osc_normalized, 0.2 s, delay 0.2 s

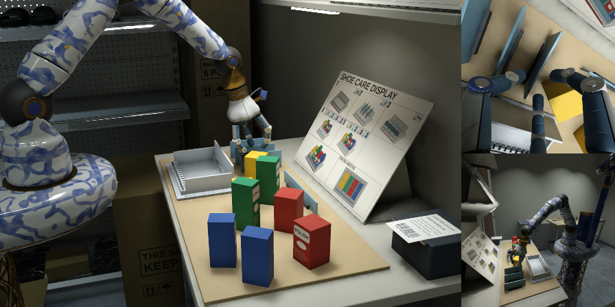R 620 35 948, 26 -5 -97, -18 -98 0, 40, tips 0 -28 147, 24 14 146, -24 14 147. Base. Camera 62 -1067 1388, 38 86 -35, 91 -42 -4

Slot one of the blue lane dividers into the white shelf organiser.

[0.002, 0.003, -0.090, 0.000, 0.000, 0.000, 0.44, 0.000, 0.000, 0.000, 0.000, 0.000, 0.000, 0.000, 0.000, 0.000, 0.000, 0.000, 0.000]
